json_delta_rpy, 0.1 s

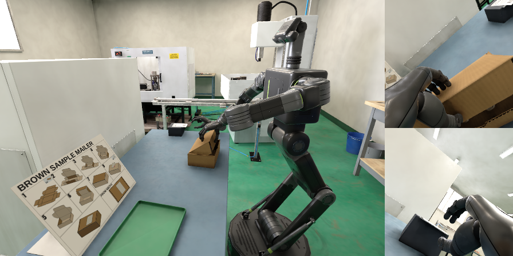R 443 -526 886, 89 -20 -41, 40 -9 91, 36, tips 15 22 124, 24 72 125, 6 72 125, -10 40 66, -21 39 59. L 387 -100 934, 12 -5 -99, -93 33 -13, 60, tips 17 -12 125, 21 -86 125, 4 -87 125, -13 -83 121, -27 -83 109. Base. Camera 565 980 1409, -7 -94 -34, -100 8 -2

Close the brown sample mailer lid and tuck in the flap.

{"left": {"position": {"x": -0.7, "y": 0.0, "z": -5.1}, "rotation": {"roll": -0.2, "pitch": -0.7, "yaw": 0.2}, "grip": 0.63, "thumb": {"thumb_x": 0.2, "thumb_y": 1.5, "thumb_z": 0.0}, "index": {"index_x": 0.0, "index_y": -1.2, "index_z": 0.0}, "middle": {"middle_x": 0.0, "middle_y": -1.3, "middle_z": 0.0}}}
